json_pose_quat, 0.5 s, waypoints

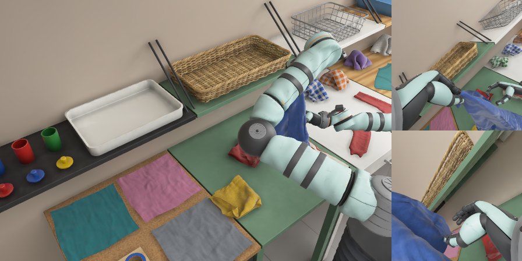R 537 -26 241, 1 100 9, 100 -1 0, 34, tips 12 16 105, 18 62 106, 3 62 105. L 499 40 442, 4 -14 -99, -99 9 -5, 0, tips 11 -34 105, 17 -40 105, 4 -41 105. Base. Camera -71 796 1028, 64 -42 -65, -58 -81 -4
{"right": {"position": [0.537, -0.026, 0.241], "rotation": [0.520, -0.478, -0.476, -0.524], "gripper": 0.034, "thumb": [0.012, 0.016, 0.105], "index": [0.018, 0.062, 0.106], "middle": [0.003, 0.062, 0.105]}, "left": {"position": [0.499, 0.040, 0.442], "rotation": [0.035, 0.671, -0.738, 0.066], "gripper": 0.000, "thumb": [0.011, -0.034, 0.105], "index": [0.017, -0.040, 0.105], "middle": [0.004, -0.041, 0.105]}, "base": [0.000, 0.000, 0.000]}

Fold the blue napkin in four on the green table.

{"right": {"position": [0.539, 0.002, 0.242], "thumb": [0.013, 0.015, 0.105], "middle": [0.003, 0.063, 0.105]}, "left": {"thumb": [0.015, -0.055, 0.097], "index": [0.016, -0.026, 0.098], "middle": [0.004, -0.035, 0.102]}}
